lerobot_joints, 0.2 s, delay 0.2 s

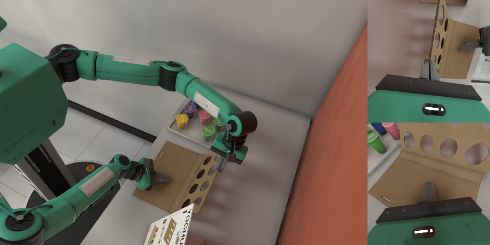R joints 90 1 -118 99 -157 48 95, 559 196 18, 58 53 -62, 68 -73 0, 0. L joints 79 34 -66 60 -89 100 -56, 731 286 140, -11 -28 -95, -98 -13 15, 2. Torso joints 573. Base. Camera 912 -195 982, -37 53 -77, 83 56 -1
{"right_j1.pos": 89.9, "right_j2.pos": 0.9, "right_j3.pos": -118.4, "right_j4.pos": 99.1, "right_j5.pos": -157.4, "right_j6.pos": 47.9, "right_j7.pos": 95.2, "right_grip.pos": 0, "left_j1.pos": 79.2, "left_j2.pos": 34.5, "left_j3.pos": -65.9, "left_j4.pos": 59.8, "left_j5.pos": -89.4, "left_j6.pos": 100.0, "left_j7.pos": -56.4, "left_grip.pos": 2, "t1.pos": 573.3, "forward.pos": 0.0, "left.pos": 0.0, "turn_left.pos": 0.0}

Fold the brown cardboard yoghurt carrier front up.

{"right_j1.pos": 89.6, "right_j2.pos": 0.3, "right_j3.pos": -119.3, "right_j4.pos": 97.9, "right_j5.pos": -155.8, "right_j6.pos": 47.0, "right_j7.pos": 94.6, "right_grip.pos": 0, "left_j1.pos": 78.2, "left_j2.pos": 39.6, "left_j3.pos": -64.9, "left_j4.pos": 70.7, "left_j5.pos": -90.8, "left_j6.pos": 96.5, "left_j7.pos": -52.9, "left_grip.pos": 0, "t1.pos": 572.4, "forward.pos": 0.0, "left.pos": -0.2, "turn_left.pos": 0.0}
